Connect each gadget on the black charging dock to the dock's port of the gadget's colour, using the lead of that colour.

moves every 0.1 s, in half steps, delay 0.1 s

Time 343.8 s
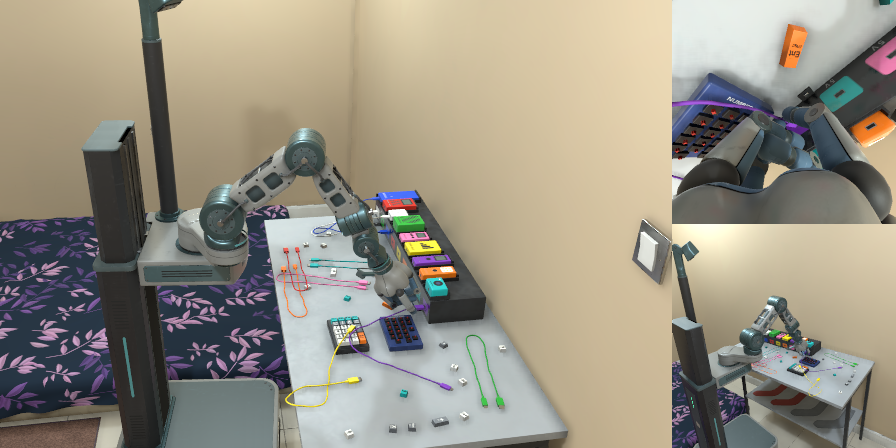C528 R558773644551585511583448518000t500521628i510500658m500481596r490500658e486656635

R502502504502506499500
R503502507500508500500
R508500507500506500500
R511500506
R516498502499502498500
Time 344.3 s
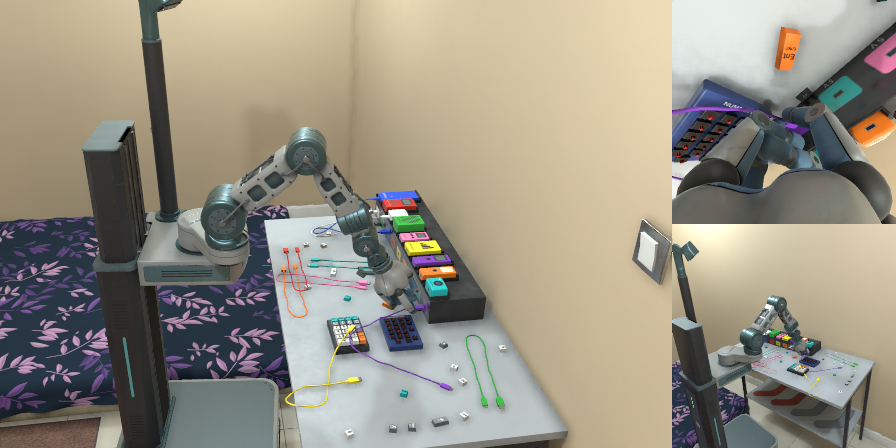C528 R558773645551585509584448514000t500521628i510500658m500481596r490500658e487656637

R519498503i500500499r502500500
R522498505
R524498505i499500500r503500500
Rr504500499
R515496504i497500500r504500498
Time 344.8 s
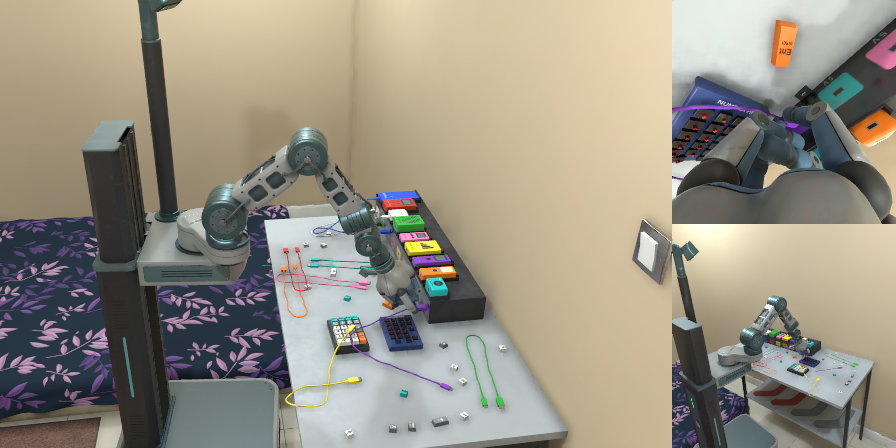C528 R559774645551586508584448514000t500521628i511500657m500481596r490500658e488657638

Ri495500500
hold
R514498502
R509498500
R502498499
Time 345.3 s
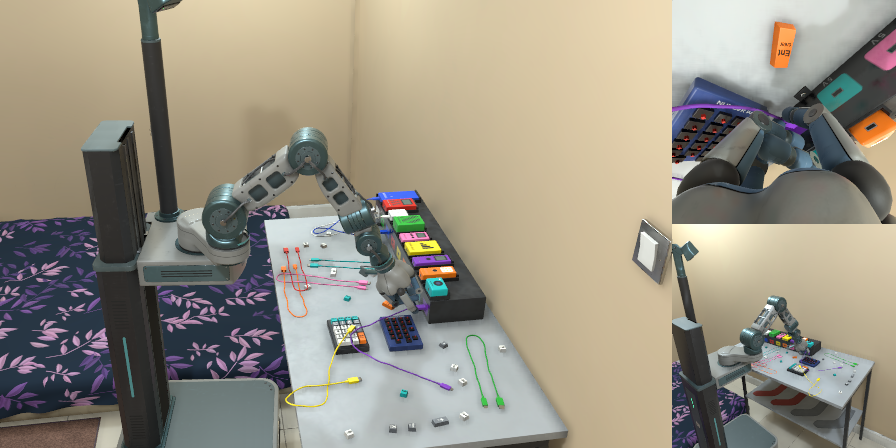C528 R559773645551585509584448514000t500521628i509500659m500481596r489500658e488657638

hold
R502500499
Ri502500498r503500498
Ri505500500r504500497
Ri509500501r493500500
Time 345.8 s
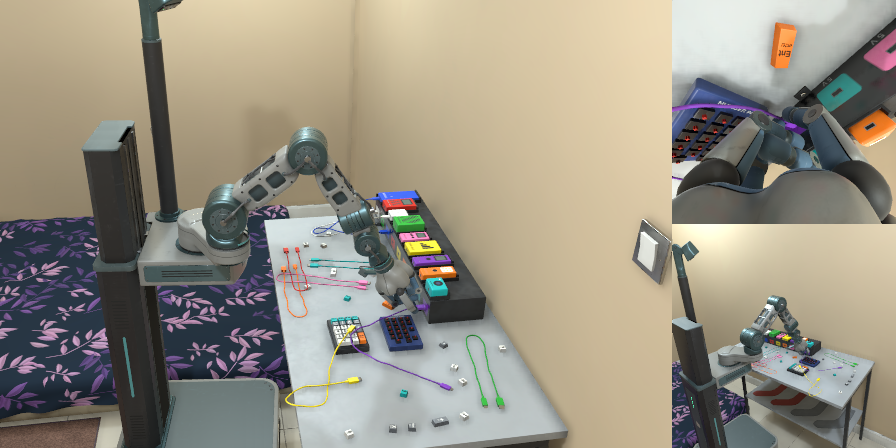C528 R559773645552585509584447514000t500521628i511500659m500481596r489500658e487657638

Ri509500500r491500500
Ri509500500
Ri506500500r492500501
R500500500i502500500r497500500
Ri499500500r499500500
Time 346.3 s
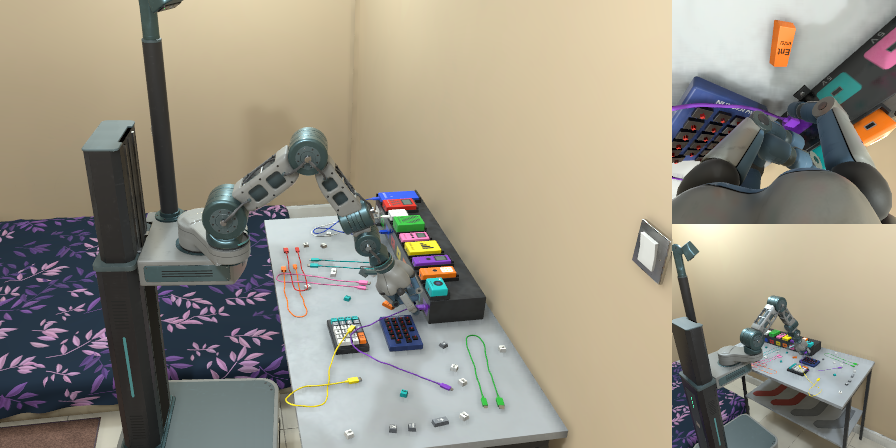C528 R559773645552585509584447514000t500521628i521500659m500481596r480500658e487657638

Ri498500499r501500499
Ri499500499
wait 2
R491480500
R483460501500496500500
R475458509500484500500
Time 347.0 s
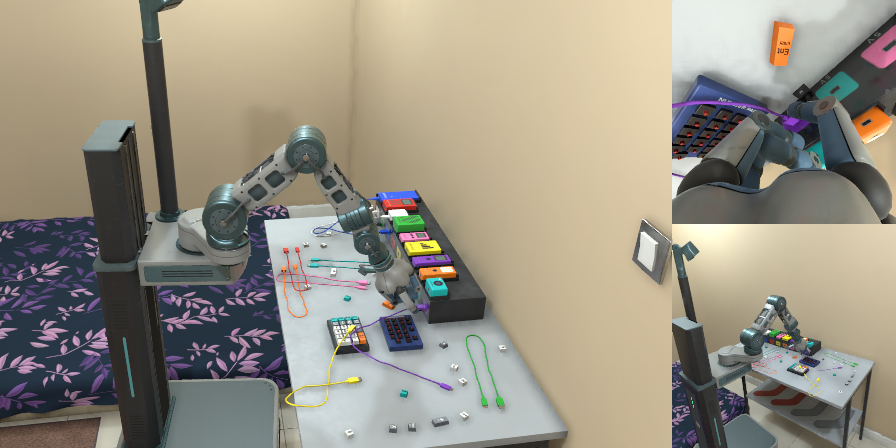C528 R558769645552585509584447514000t500521628i520500658m500481596r480500657e484653637

R470474520500470500500
R465488529500456500500
R459496536500446500500
R456500539500442500500
R457502541501440502500
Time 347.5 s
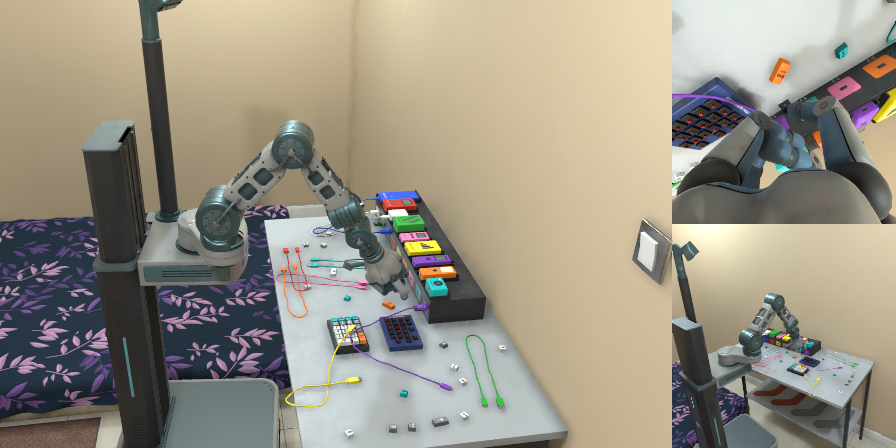C528 R548766654545585528571447546000t500521628i520500658m500481596r480500657e478651632

R458502543501440502500
R459502540503440501500
R460502542502440499500
R460502542500442500500
R460502542500442500500
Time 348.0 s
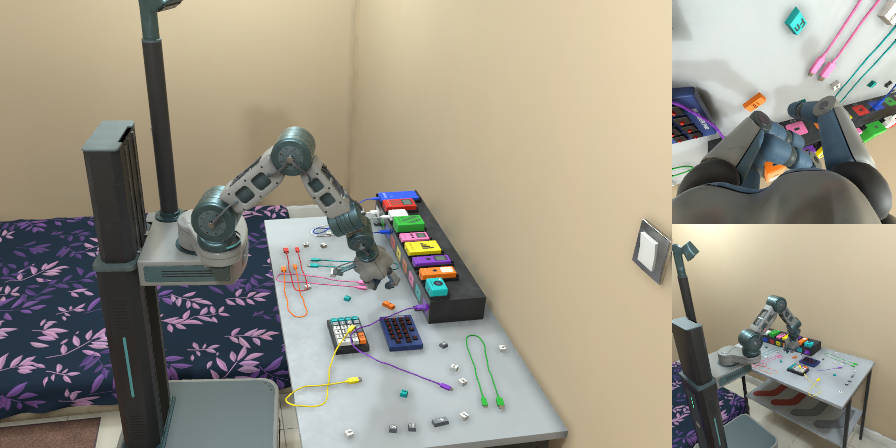C528 R536766666523585547537447577000t500521628i520500658m500481596r480500657e480654629

R459504545501442502500
R461502544501442502500e516522510
R460502547500442500500e517518519
R459502545500442500500e522512525
R460502547500442500500e525514531
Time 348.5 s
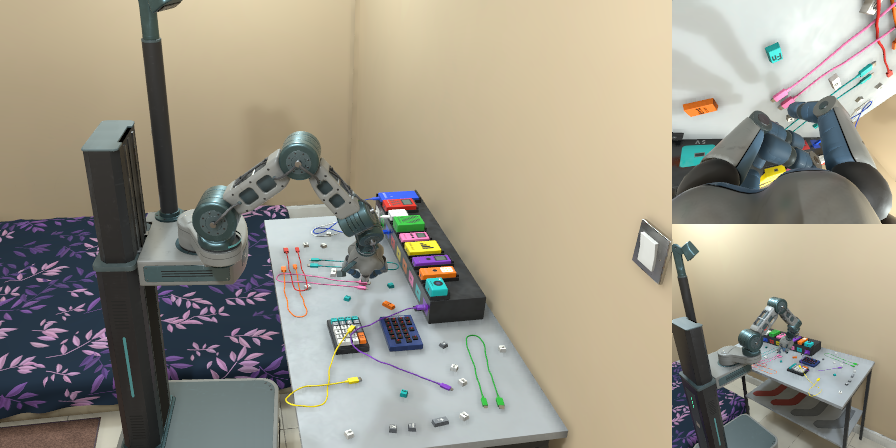C528 R524767678496585553492447585000t500521628i520500658m500481596r480500657e484658633

R460502547501440502500e524516533
R460502547500440500500
R460502549500442500500
R459502549500442500500
R459502549500442500500
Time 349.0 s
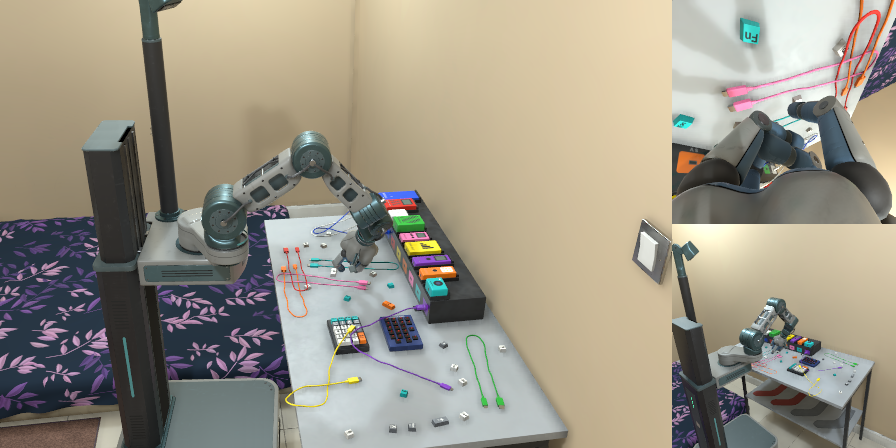C528 R513767690469585543449447568000t500521628i520500658m500481596r480500657e490661644

R460500549500442500500
R459502549499442503500
R457502550498442501500
R457502550500442500500
R456500548500444500500
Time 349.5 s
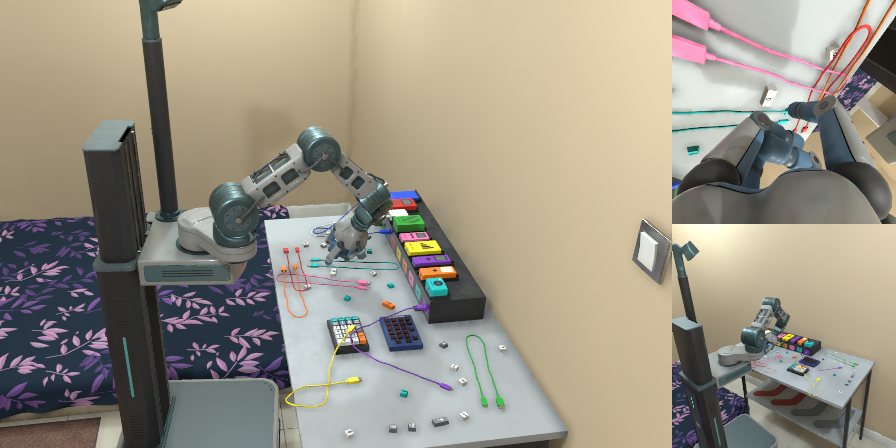C528 R501767703451585520422447532000t500521628i520500658m500481596r480500657e493663661

R458502548500446500500
R462502543500450500500
R471500533500462500500
R479500522500474500500
R490500511500486500500
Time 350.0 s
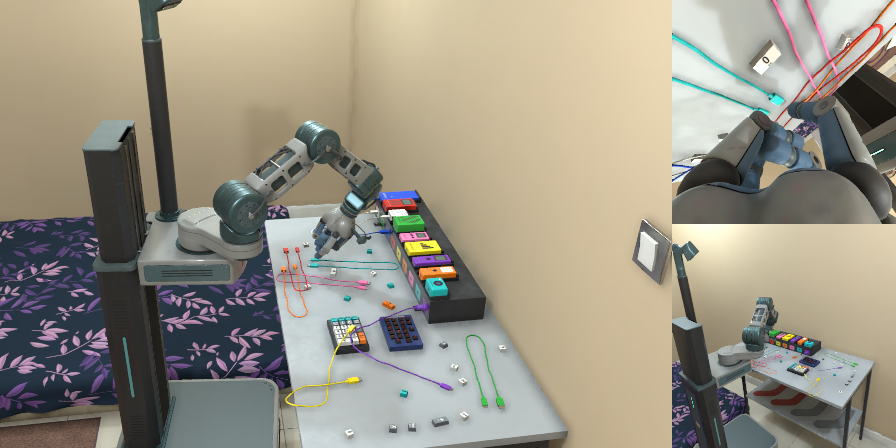C528 R492768712447585500415447499000t500521628i520500658m500481596r480500657e492665676

hold
R500500500
hold
hold
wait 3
R498520496500508500500
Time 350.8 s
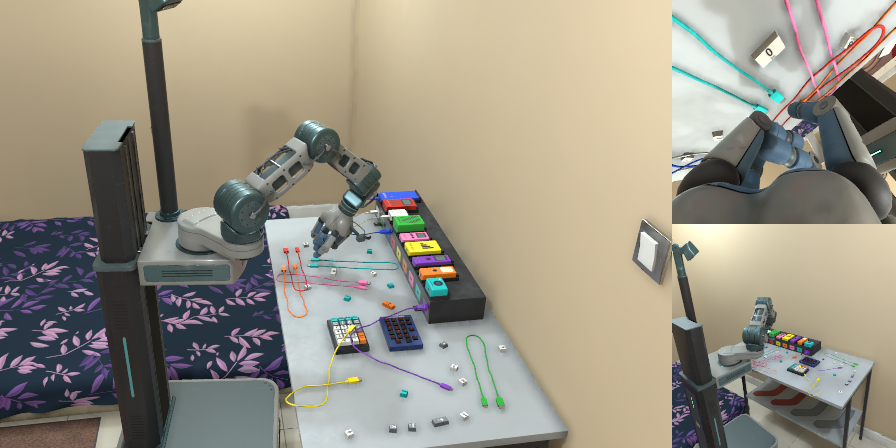C528 R492768712447585498415447498000t500521628i520500658m500481596r480500657e492665677

R497538493500514500500
R497540493501514502500
R498530496502508499500
R499524498500504500500e500516496
R500520500
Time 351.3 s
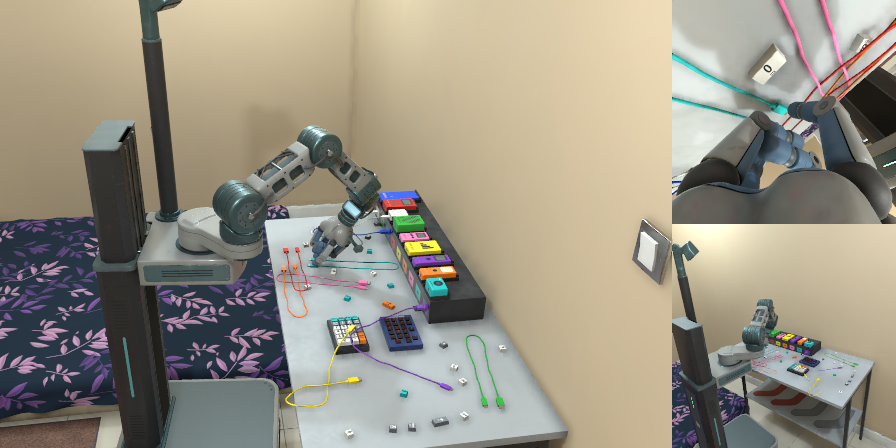C528 R491776711447585503416447505000t500521628i520500658m500481596r480500657e493670676

hold
hold
hold
Ri491500500r509500500
Ri481500490r519500490
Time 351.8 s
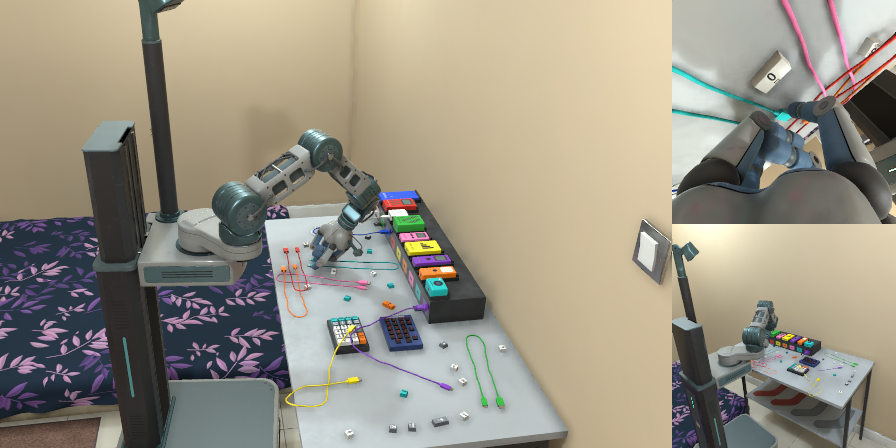C528 R491778711447584503416446505000t500521628i520500658m500481596r480500657e494671676

Ri481500490
Ri482500489r518500489
Ri483500488r517500488
hold
hold
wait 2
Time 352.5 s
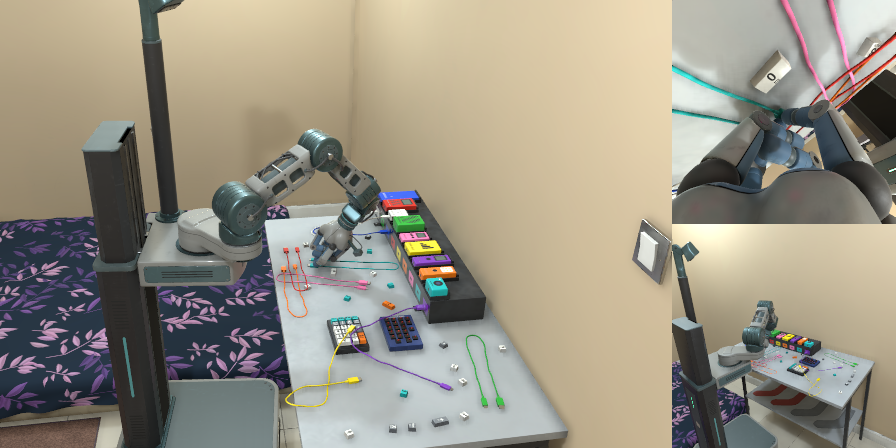C528 R491778711447584503416446505000t500521628i509500654m500481596r491500653e494671676

R500488509500504500500
R500478520500510500500
R501482532500512500500
R503496540500512500500
R504504533
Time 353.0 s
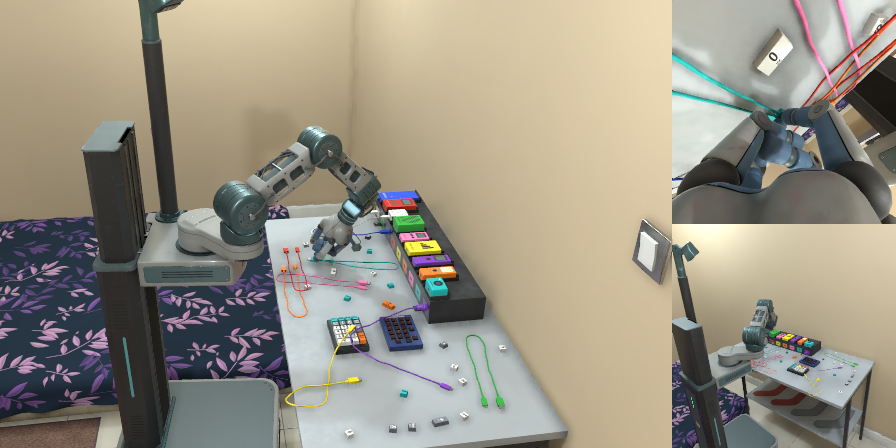C528 R491775718447585507416447512000t500521628i509500654m500481596r491500653e494669678

R501506522500504500500
hold
R501502502
hold
hold
Ri503500499r497500499
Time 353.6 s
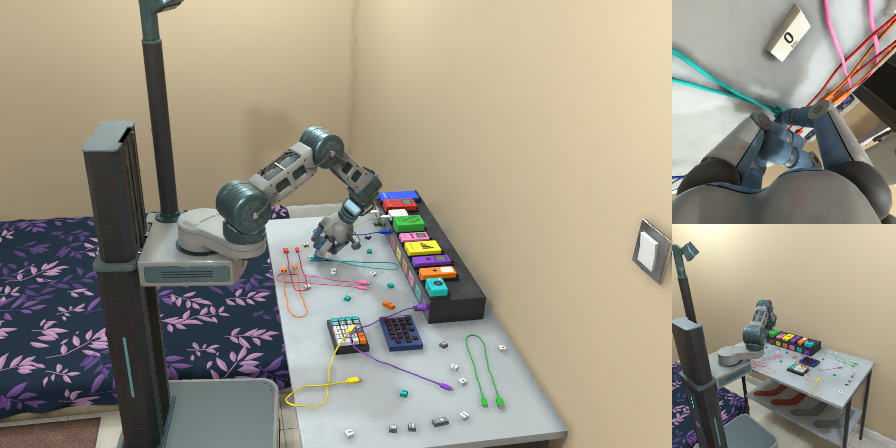C528 R492776720447585508416447513000t500521628i509500654m500481596r491500653e495670680

Ri508500500r492500500
hold
Ri510500501r490500501
Ri508500503r492500503
Ri505500504r495500504
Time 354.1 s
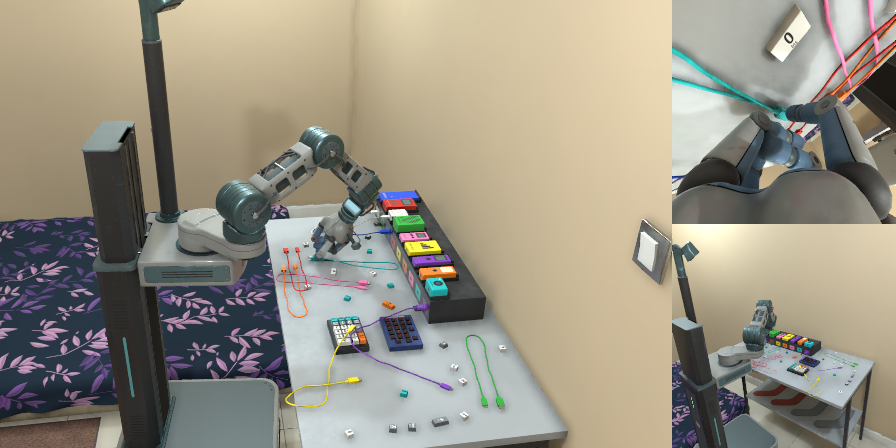C528 R492776720447585508416447513000t500521628i517500654m500481596r483500653e495670679

Ri502500503r498500503
Rr500500502
Ri499500501r501500501
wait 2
R504504498500502500500
R507508497500504500500
R509510496500504500500
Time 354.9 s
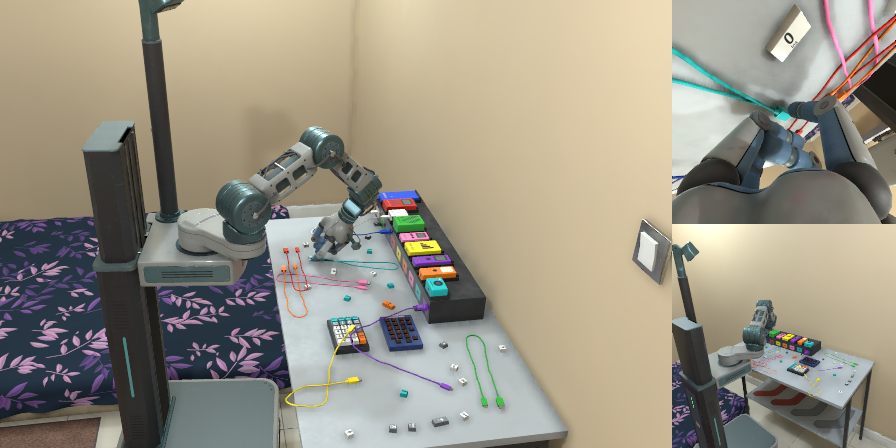C528 R492776720447585509417447514000t500521628i520500658m500481596r480500657e495671679

R510508498502504499500
R506506499
R502502499
hold
hold
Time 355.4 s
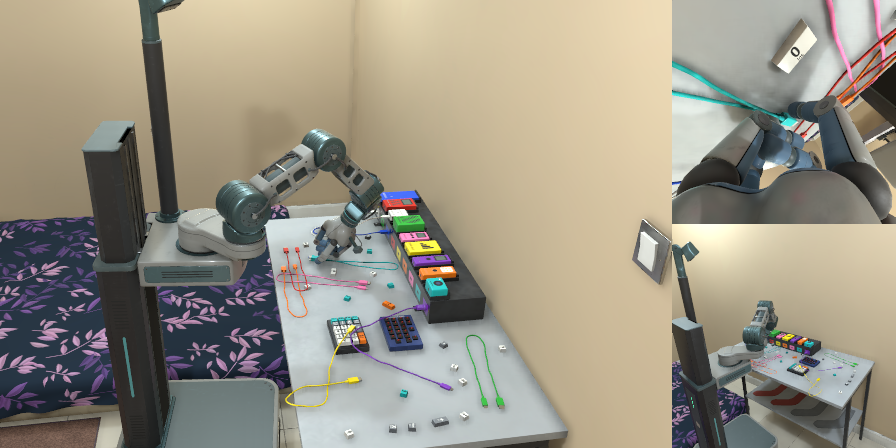C528 R494778720448585511417447516000t500521628i520500658m500481596r480500657e496672679

Ri492500500r508500500
hold
Ri491500500r508500500
Ri491500500r509500500
hold
Ri490500498r509500499
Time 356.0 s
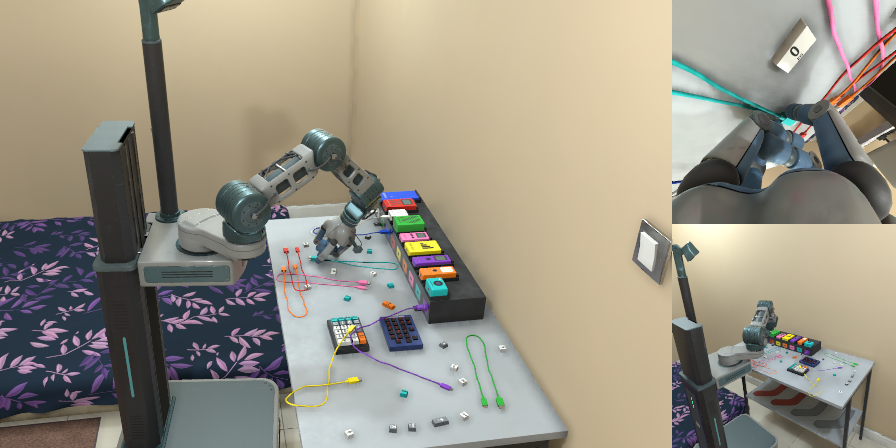C528 R494778720448585511417447516000t500521628i515500660m500481596r485500660e496671678

Ri486500494r512500496
Ri481500490r517500492
Rr519500490
hold
hold
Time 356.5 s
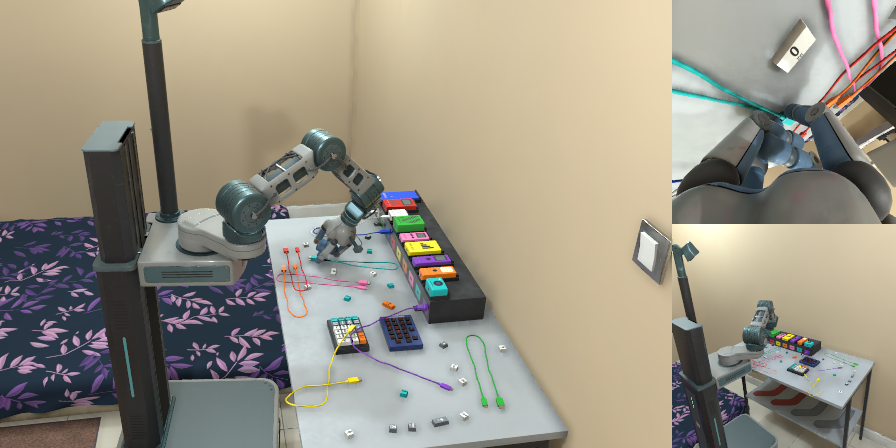C528 R494777720448585511417447516000t500521628i515500661m500481596r485500661e496671678

R500484500
R504464498499502498500
R512444492495510485500
R519436489491520471500
R526426488489528461500
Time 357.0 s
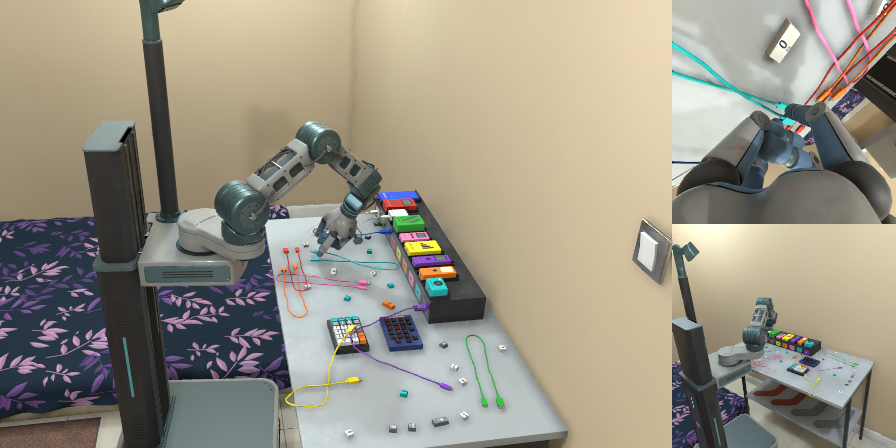C528 R497767718458590511413457523000t500521628i515500661m500481596r485500661e488661674

R534420489486534460500
R541422494490544478500
R545430497497552499500
R549436502504556509500
R547434503507558510500
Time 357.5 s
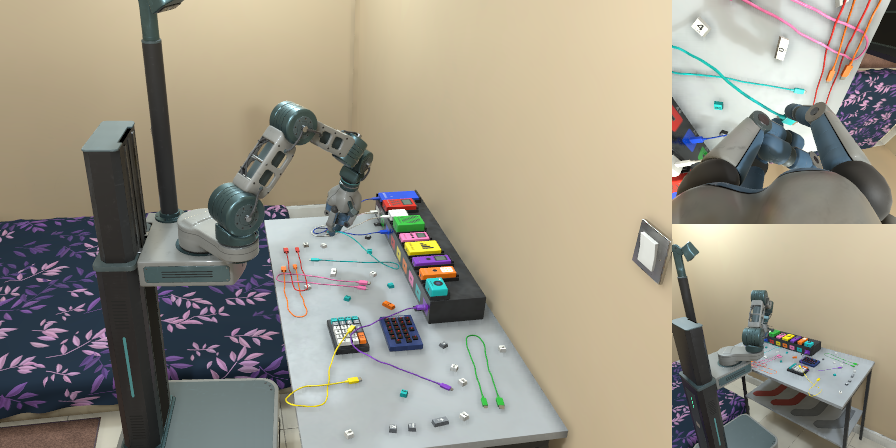C528 R508748717478596518426471561000t500521628i515500661m500481596r485500661e477648665

R544432504510558508500
R541430508513558509500
R541422508519554513500
R540410511526550514500
R539402513532548512500
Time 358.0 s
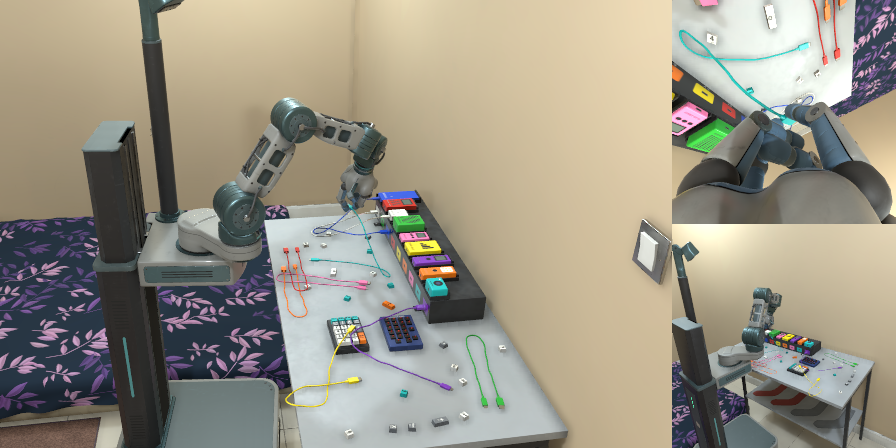C528 R519727720484589542468455583000t500521628i515500661m500481596r485500661e477644657

R535400515535548510500
R530398517536548508500
R526398519537546505500
R517396519538544501500
R511394519537540499500e434478466
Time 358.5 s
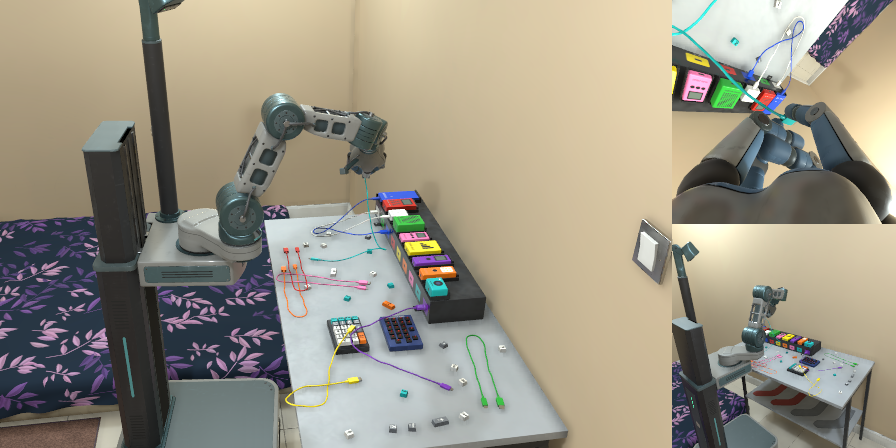C528 R528699725505570571505429570000t500521628i515500661m500481596r485500661e468638649

R504388523538530496500
R500382524536518492500
R497382523536512492500
R496380520536512492500
R498380505537512490500
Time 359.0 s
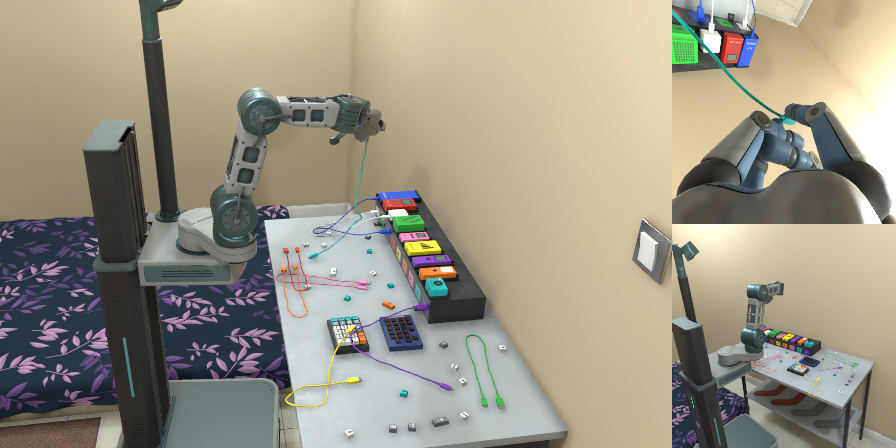C528 R528667732523543587512410541000t500521628i515500661m500481596r485500661e455634644

R501380497536512488500
R505380487534512489500
R505382478534514487500
R508394468532522488500
R509410461527532488500
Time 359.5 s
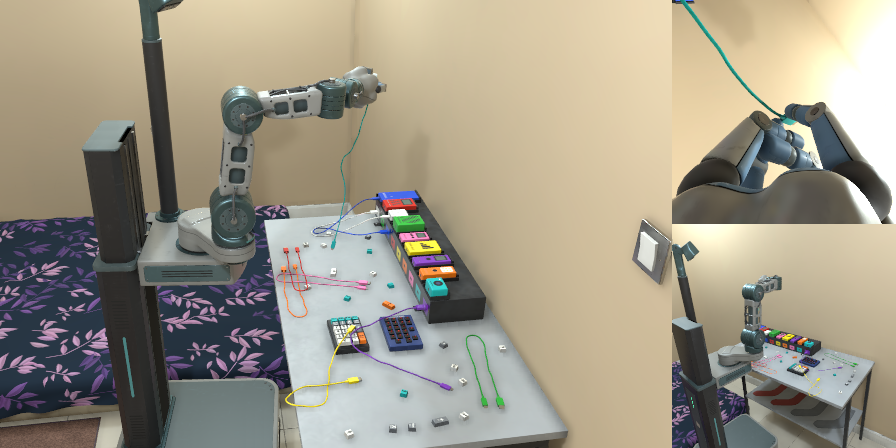C528 R530635727539512591505401511000t500521628i515500661m500481596r485500661e445632640

R509440452516544491500
R512466444506554495500e406504466
R516484434502560499500
R518492424500560500500
R521496420498560501500
